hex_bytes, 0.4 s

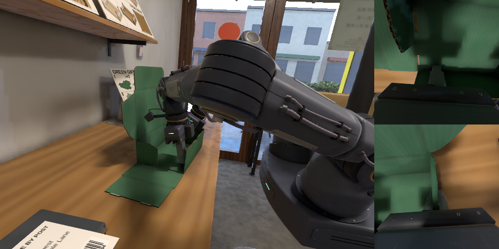R 2 283 763, -43 89 13, 29 0 96, 9. L 9 281 571, 20 98 0, 29 -6 95, 0. Base. Camera 1125, 2 28 96, 100 -9 0

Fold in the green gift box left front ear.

800800800800800800FFF8A97847DC79185D7FCA2E800800800
